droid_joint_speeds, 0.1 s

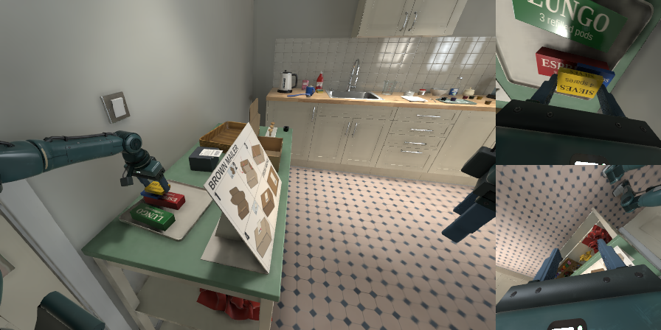R joints 136 44 -123 103 123 -77 -13, 451 -197 271, 7 13 -99, -87 49 0, 70. L joints 105 71 -122 71 100 -59 3, 513 557 79, 28 3 -96, -10 100 0, 73. Torso joints 406. Base. Camera 113 34 508, 79 33 -51, 38 -92 0

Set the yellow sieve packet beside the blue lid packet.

[0.01, 0.01, 0.00, 0.01, 0.00, 0.00, 0.01, 0.36, -0.13, -0.05, 0.02, -0.12, 0.09, 0.09, -0.16, 0.43, 0.000, 0.000, 0.000, 0.00]
